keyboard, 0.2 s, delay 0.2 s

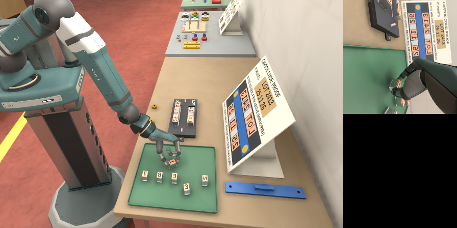R -31 639 505, 15 84 -53, 96 0 27, 10, tips 14 30 124, 15 66 125, 6 44 71. Base. Camera 671, -3 63 77, 100 5 0

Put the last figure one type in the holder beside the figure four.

> d1 f1 i7 e7 x10
